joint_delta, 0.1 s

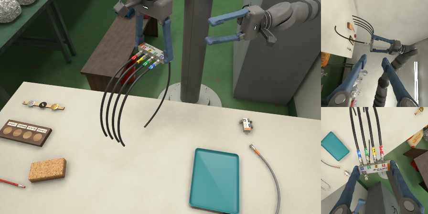R joints 95 9 -68 46 130 -142 -59, 682 -110 320, 3 -3 -100, -50 -87 1, 97. L joints 53 55 -61 114 -47 11 22, 576 58 324, 47 -88 4, -3 3 100, 50. Camera 1228 13 753, -61 -13 -78, -16 99 -4

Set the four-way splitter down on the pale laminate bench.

R439542551531444506340491 L478508525505503516485500
